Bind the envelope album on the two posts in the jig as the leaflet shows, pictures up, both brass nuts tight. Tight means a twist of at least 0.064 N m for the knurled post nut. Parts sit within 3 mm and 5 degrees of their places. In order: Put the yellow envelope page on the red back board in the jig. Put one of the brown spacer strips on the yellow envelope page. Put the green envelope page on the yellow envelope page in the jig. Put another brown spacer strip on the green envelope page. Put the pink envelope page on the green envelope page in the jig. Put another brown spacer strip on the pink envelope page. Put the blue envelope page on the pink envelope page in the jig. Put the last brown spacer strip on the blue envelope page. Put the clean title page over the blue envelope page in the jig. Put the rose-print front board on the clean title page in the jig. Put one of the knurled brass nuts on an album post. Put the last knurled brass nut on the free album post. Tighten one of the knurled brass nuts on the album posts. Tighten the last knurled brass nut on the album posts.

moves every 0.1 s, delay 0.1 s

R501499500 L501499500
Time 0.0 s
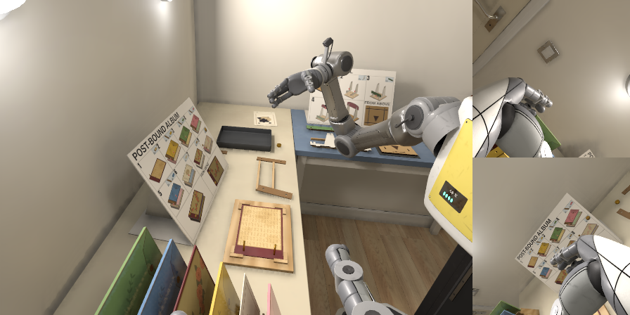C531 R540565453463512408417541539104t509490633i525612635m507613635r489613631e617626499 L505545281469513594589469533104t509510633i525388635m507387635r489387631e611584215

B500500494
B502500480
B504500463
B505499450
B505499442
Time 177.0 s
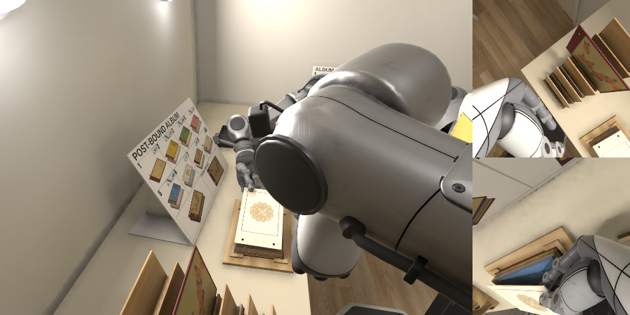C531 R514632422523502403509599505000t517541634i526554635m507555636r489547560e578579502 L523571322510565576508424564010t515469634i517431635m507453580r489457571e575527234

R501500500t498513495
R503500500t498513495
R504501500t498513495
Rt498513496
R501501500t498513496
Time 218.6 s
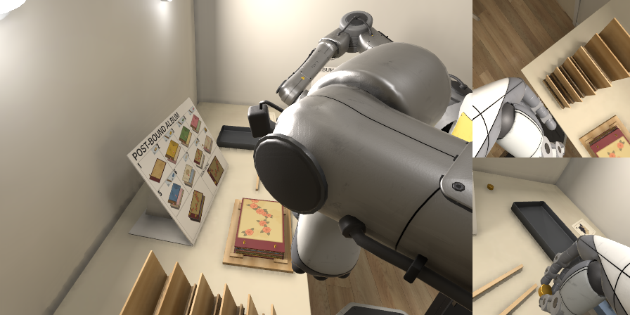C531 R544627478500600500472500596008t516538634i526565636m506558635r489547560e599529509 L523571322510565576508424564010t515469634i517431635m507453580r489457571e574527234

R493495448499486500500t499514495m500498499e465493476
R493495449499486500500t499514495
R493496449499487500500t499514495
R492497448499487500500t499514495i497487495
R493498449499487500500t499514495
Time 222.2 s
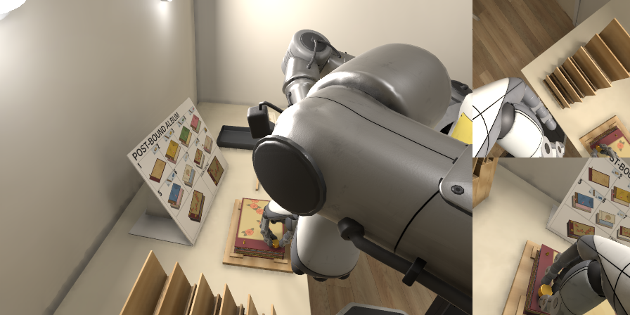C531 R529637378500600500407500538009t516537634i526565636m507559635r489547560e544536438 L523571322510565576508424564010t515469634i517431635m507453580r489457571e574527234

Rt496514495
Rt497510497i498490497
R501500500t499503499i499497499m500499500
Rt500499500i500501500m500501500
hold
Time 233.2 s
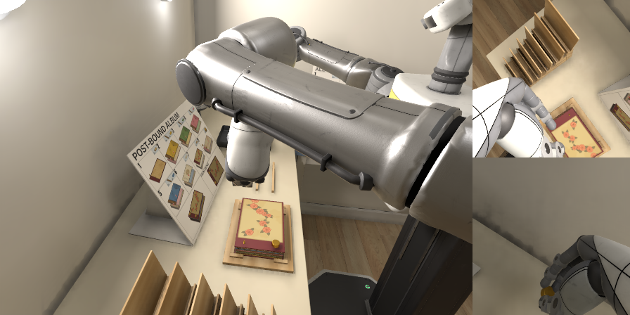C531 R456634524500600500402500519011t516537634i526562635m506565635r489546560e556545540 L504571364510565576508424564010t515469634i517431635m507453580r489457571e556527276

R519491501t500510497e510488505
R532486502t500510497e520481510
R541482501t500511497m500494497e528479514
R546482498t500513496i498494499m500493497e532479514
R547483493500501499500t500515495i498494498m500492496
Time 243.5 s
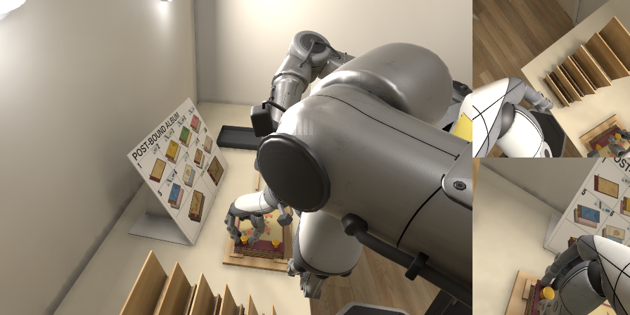C531 R508636380500600500408500539021t515531634i526566635m507570635r489546560e545537441 L523571323510565576508424564104t509510633i525392636m507387635r489457571e575527235

R501494501r500498508 Lt501495501i501499500m500503500
R501484501r500498507 Lt501492501i501502500m500507500
R502479503499503498500t500503500i500496500m500498500r500499507 L501501504499498499500t502489500i500506499m500510500
R503480507498509495500t501504500m500496500 L500505511497493497500t502490500i500508499m500510500
R504487511497514493500t501504500i500495500r500500502 L498509517495488496500t502491500i500508499m500510500
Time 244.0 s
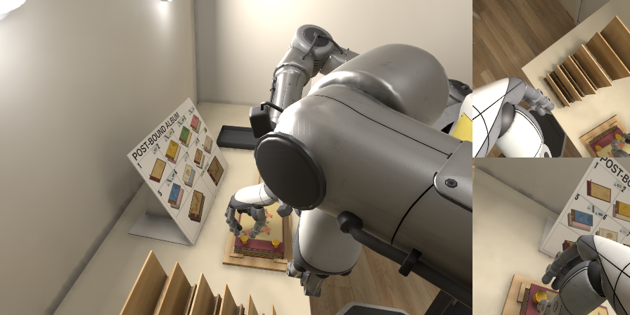C531 R509630380502600499409502542020t516532634i526568635m507569635r489544570e546534442 L523572324509565575505424565087t510500634i526397636m507396635r489457571e575527235

R503494513497516492500t501503500i500496500m500496500 L496511521493486495500t501491500i500509500m500511500
R504499512497516491500t500503500m500496500 L496512523493485494500t502490500i500510500m500511500
R504500512497516491500t500503501 L497513523493484494500t502489500i500511500m500511500
R505499513497516492500t500502500i499498500m500499500 L498513522493484494500t502490500i500511500m500511500
R505499513497516492500t500499500i499500500 L498512522493485494500t502491500i500511500m500511500
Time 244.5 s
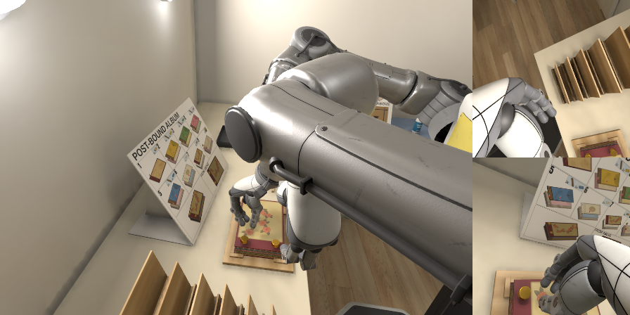C531 R510628387516598491428518566010t516537634i526563635m507563635r489544571e547535448 L520579335496574567478434572056t513485634i526412635m507413636r489457571e562525246

R505500513497516492500t500501500i500501500m500499501 L497513522493485494500t501491500i500511500m500511500e475496529
R504500513497516492500i501501500 L496513522494485494500t501491500i500511500m500511500e477496529
R505500513497516491500m500499500 L497514522494485494500t501492500i500505500m500505500
R505500513497516491500 L497514521493484494500t500498500i500505500m500504500
R505500513497516492500 L497515521493484494500t500497500
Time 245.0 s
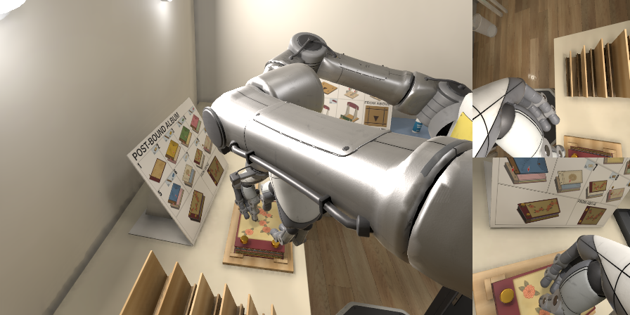C531 R513628393527594478455532584008t516538635i526563635m507562635r489544571e547539454 L518588346488583555450447569028t515472634i526427636m507427636r489457571e549523261

R505500513496515492500 L497515521494485494500t500495499i500504499m500504499
R505499513496515491500 L497516521494485494500t500501500i500501500m500501500
R506500513497516491500 L496517520493485494500t500499500i500501500m500501500
R505500513497516492500 L497517520493485494500i500499500m500499500
R505501513497516492500 L497517519494484494500
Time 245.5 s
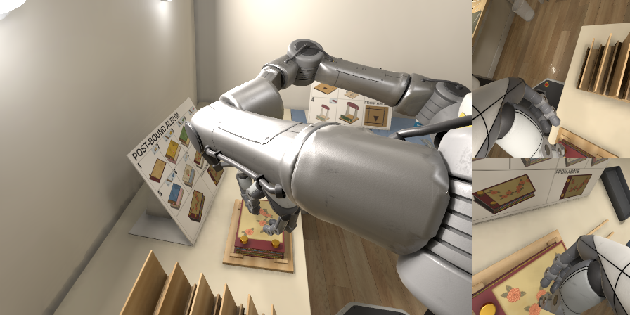C531 R516628399532587464488542590008t517538635i526563635m507563635r489544571e549545461 L515597357485591539426464556024t515470634i526430635m507430635r489457571e538525277

R506500513497516491500 L497518519494484494500
R507500512497516491500 L496519519494485494500
R505500513497516492500 L496519519494485495500e488513529
R506500513496516492500 L497519518493485495500e490512529
R507500512496516491500 L497519518494485494500
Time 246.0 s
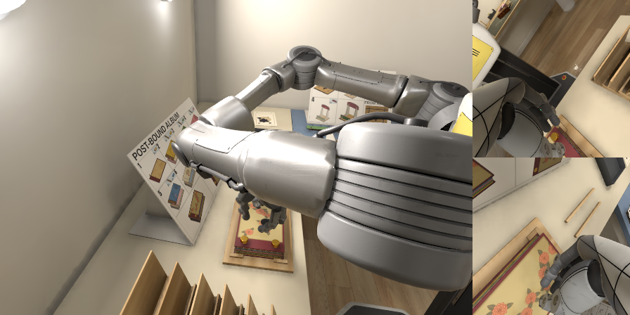C531 R518628406532580449523546586008t517538635i526563635m507563635r489544571e551550469 L512608366487597522408480535024t515469634i526429635m507429635r489457571e531531292

R506500513497516491500e506510513 L496519518494484494500
R505500512497516492500e506507512 L496519517494484495500
R506501512497516492500e508510515 L496519517494485495500
R507500512496516492500 L496519517494485494500
R507500512496515491500 L496519517494485494500
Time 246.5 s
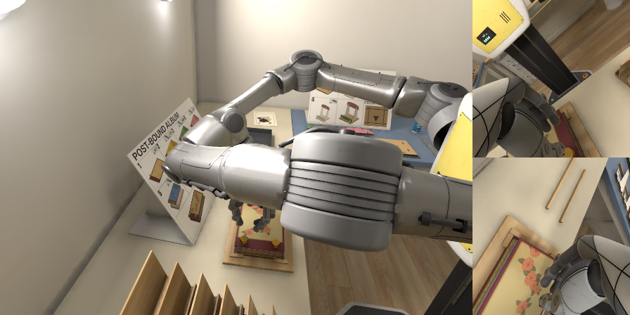C531 R520628411526572436552545573008t517538635i526563635m507563635r489544571e556555478 L510618375494599508401493510024t515469634i526429635m507429635r489457571e526541306

R507502512497515491500 L497517513495488496500
R506506511497516492500 L499513507498494499500
R506510508497513494500 L501508502500498500500
R504515504498506496500
R502516501
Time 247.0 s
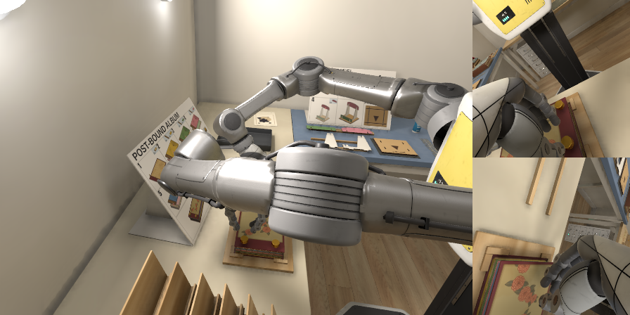C531 R523631417517565426576539551008t517538635i526563635m507563635r489544571e562561487 L508627381500600500400500493024t515469634i526429635m507429635r489457571e524549314

R501512499500500500500
R501507499
hold
R501501499i500502501
hold
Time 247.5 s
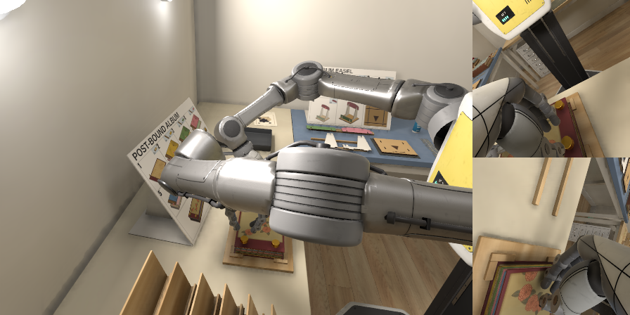C531 R523636418517564425578538550007t517538635i525560635m507563635r489544571e562565487 L508627381500600500400500493024t515469634i526429635m507429635r489457571e524549314

Ri500504501
Ri501504501
Ri501505501
Ri502505502 L501500497
Ri502506502 L501500496
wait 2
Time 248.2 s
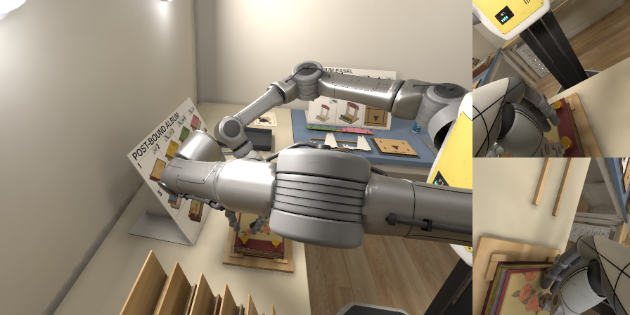C531 R523636418517564425578538550007t516538635i525560635m507563635r489544571e562565487 L508627380500600500400500493024t515469634i526429635m507429635r489457571e524549314

Ri502507502 L500500500
L500507500
L501514499
Ri502508502 L501517499
L500515500
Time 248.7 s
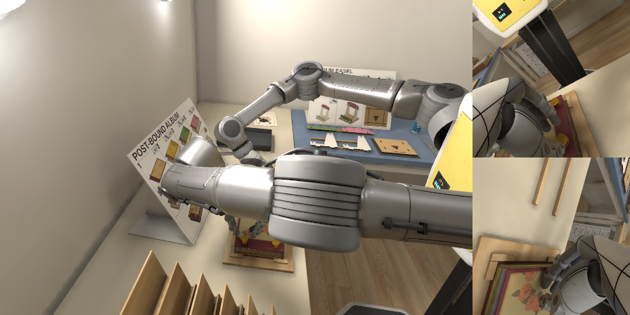C531 R523636418517564425578539550007t516538635i525561635m507563635r489544571e562565487 L508630380500600500400500493024t515469634i526429635m507429635r489457571e524551314

L500512500
Ri502509503 L501509499
L501505499
hold
hold
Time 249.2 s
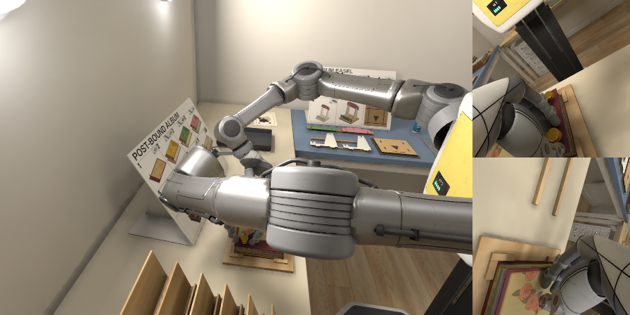C531 R523636418517564425578539550007t516538635i525561635m507563635r489544571e562565487 L508637380500600500400500493024t515469634i526429635m507429635r489457571e523555315

Ri502510502 Lt500499500m500501500
Lt501496500i500504500m500505500
hold
Ri502510503 Lt501496500i500504500m500505500
Lt501497500i500504500m500499500
Ri502510503 Lt500497500i500504500m500499499
Lt500501500i500504500
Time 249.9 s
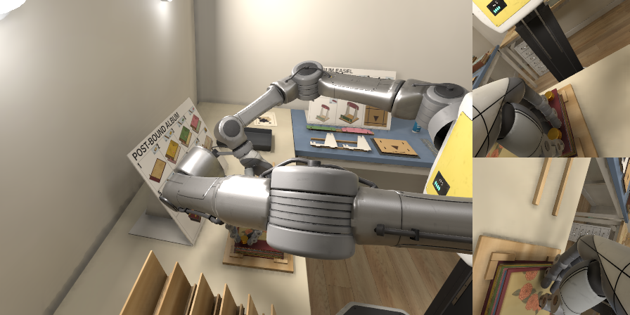C531 R523636418517564425577539550008t516538635i525562635m507563635r489544571e562565487 L508637380500600500400500493015t516465634i526434635m507433636r489457571e523555315

Ri502511503 Lt500498499i500501499m500503499
Lt500493498i499502499m500505499r500499498
R501502499 Lt501491498i499503499m500505499r500500497
Lt501490497i499505498m500505498r500500497
Ri503511502 L501499499500502500500t500490497i499506498m500506498r500500497
L501499499500507500500t500490497r500500497
L501499500500516500500t500491497r500500497
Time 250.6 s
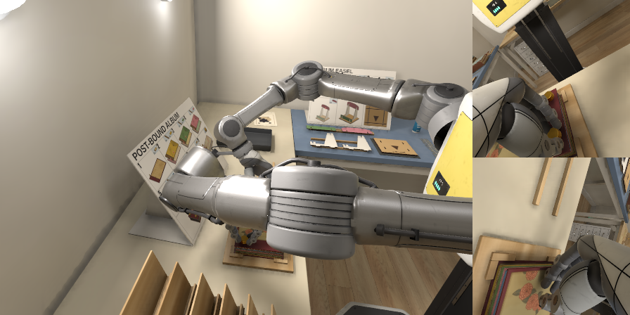C531 R523636418517564425578539550008t516538635i525562636m507563635r489544571e561565487 L508637380500600500400500494012t516463634i526436635m507434635r489457568e523555316

Ri503511502 L501499500500525500500t500490497r500499497
L501499500500537500500t500489497m499506498r500499497
Ri503512503 L501499500499548501500t501488496m499507497r500499497
L502499500499552501500t501486495i499506498m500508497r500499497e508486537
L502499499499553501500t501485495m500508497
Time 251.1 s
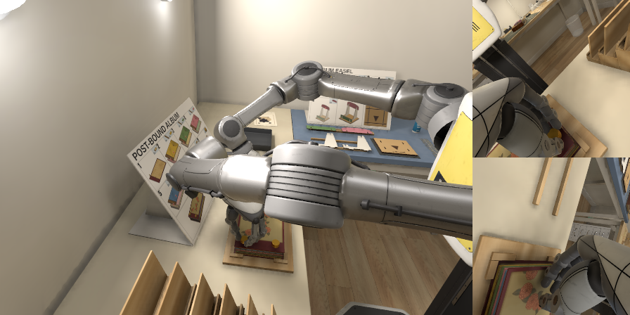C531 R523636418517564425578539550008t516538635i526563635m507563635r489544571e561565487 L508637380500600501413500550011t516463634i525436635m506434635r489456563e525554328

L502499499499554500500t501485495r500499499
L501499499499554500500t501484495r500498499
L501499498499553501500t501484495
L501499498499553501500t500484495
L501499498499553501500t501484495i499504499
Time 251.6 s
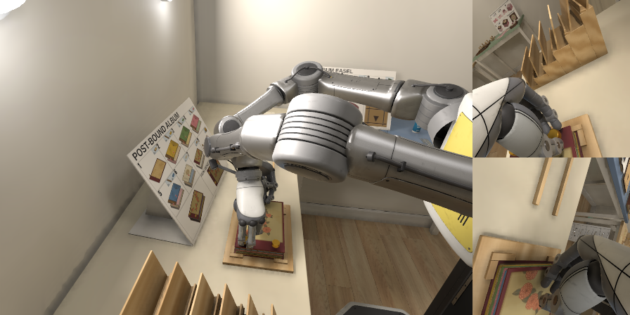C531 R523636418517564425578539550008t516538635i526562635m507563635r489544571e561565487 L508637380500600501496499600011t516463634i525437634m506435635r489453560e529542337

L501499498500553500500t501483494e505474492
L500498497500553500500t500484495m500506497
L500498497500553501500t500484495
L500499497500553501500t500484495
L500499497500553500500t500483495
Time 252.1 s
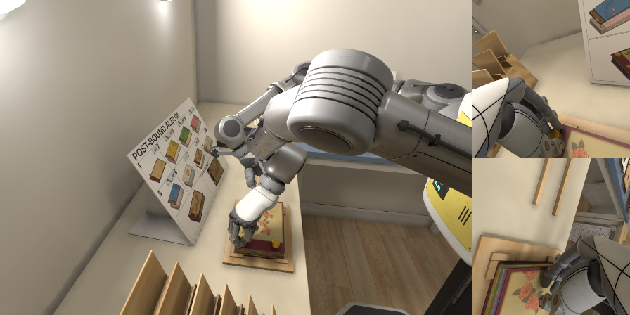C531 R523636418517564425577539550008t516538635i526562635m507563635r489544571e561565487 L508637381500600500582500557011t516464634i525438635m507436634r489453560e531528331

Ri503512503 L500499497500553500500t500483495e501487464
L499499497500551501500t500483495
L499499497501542501500t500483494
L499499497501531500500t500487496i500502499m500504498
L499499497501519500500t500496499i500501500m500502500e502496488
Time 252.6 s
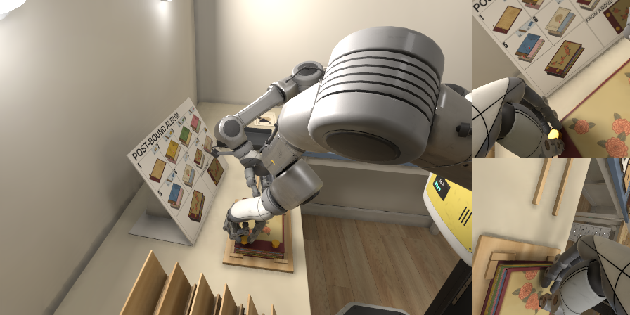C531 R523636417516564425577539550008t517538635i526563635m507563635r489544571e561565487 L509637381500600499594500467011t516464634i525438635m507436634r489453560e532521314

L499499497501510500500t500501500i499500500m499500500
L499499498500504500500i499500500m500500499
L499499498500501500500t500501500i500499500m500499500
Lm500498500
Lt500502499i500497499m500496500
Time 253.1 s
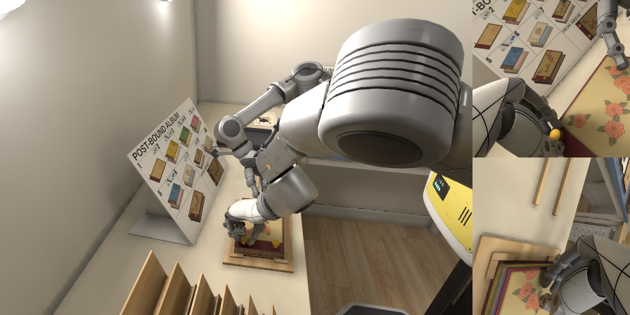C531 R523636418517564425577539550008t517538635i526563635m507563635r489544571e561565487 L508637380500600499586500449015t516467635i525436635m507435634r489453560e533520311

Lt500502500i500497500m500497500
Lt500503500i500497500
L501500500t500501500r500501503
Li500498500m500499500r500501505
L501500500m500499501r500501506
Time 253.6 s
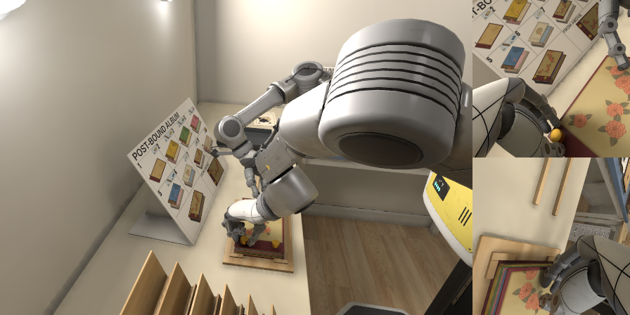C531 R523636417517564425578539550008t517538635i526563635m507563635r489544571e561565487 L508637380500600500586500449022t515470634i525432635m507431635r489453561e533520311

Lr500501506
Lr500501505
Lm500499500r500502504
L501499500500499500500r500502503
L501499500500497500500
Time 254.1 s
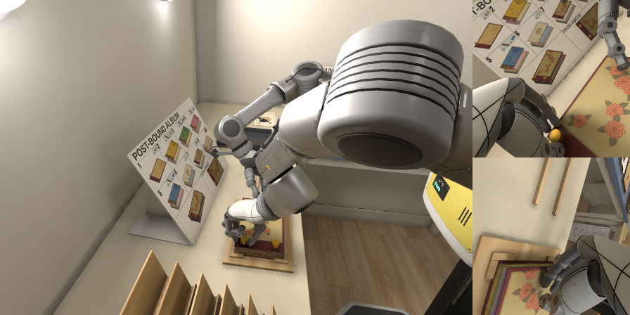C531 R523636417517564425578539550008t517538635i526563635m507563635r489544571e561565487 L508637380500600500586500449022t515469634i525431635m507430635r489455570e533520311

L501500500500492500500r500500501
L501500499500484500500
L500500499500472500500
L500500500500458500500e497510530
L501500500500448500500i500499500
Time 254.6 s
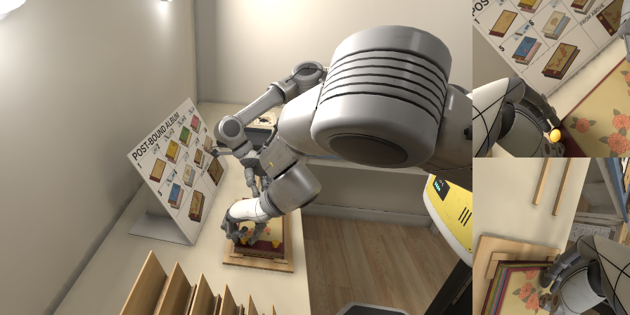C531 R523636417517564425578539550008t517538635i526563635m507563635r489544571e561565487 L508637380500600500596500473023t515469634i525431635m507429635r489456571e532522315

L501499501499446500500
L501500500499446500500
L501500499499445500500e498522531
L501500499499445500500
L501500500500446500500
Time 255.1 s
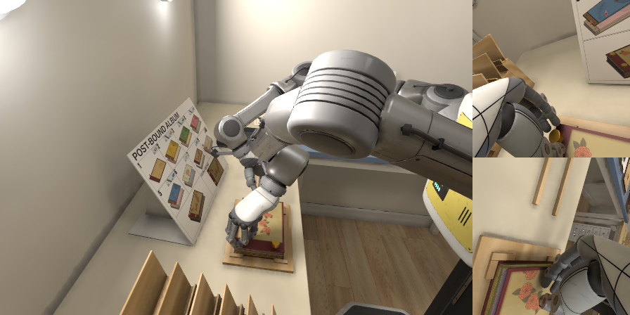C531 R523636418517564425577539550008t517538635i526563635m507563635r489544571e561565487 L508637380500600500574500567023t515469634i525430635m507429635r489456572e531530332

L501500500500446500500
L500500499500445500500
L500500499500446499500
L500500499501446499500
L500500499501445500500e493526490
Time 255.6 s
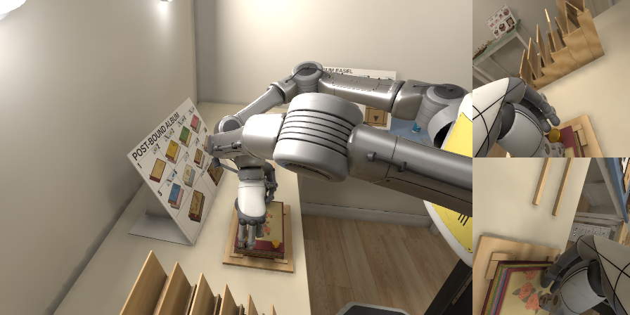C531 R523636418517564425578539550008t517538635i526563635m507563635r489544571e561565487 L508636380500600500480500598023t515469634i525430635m507429635r489456572e528545337

L500501498500445500500
Ri503512503 L500500498500445500500t500497500i500502500m500504500
L500500499501446500500t501496500i500503500m500505500
L500500498501451500500t501496500i500503500m500505500
L500500498501461500500t501496500i500504500m500505500
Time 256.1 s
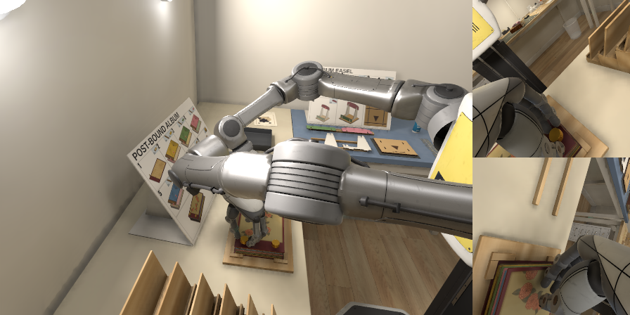C531 R523636418517564425578539550008t517538635i526562636m507563635r489544571e561565487 L508637381499600499406500533019t516467634i525431635m507433635r489456572e524555326

L500500498501476500500t501497500i500504500m500505500
L500500499502493500500t500501500m500501499
L500500500501508500500t500499500i500499500m500502499
L500500500500519500500t501493498i499502499m500504498r500500499e502499521
Re497501497 L500499500500531500500t501486496i499505498m500508497r500500497
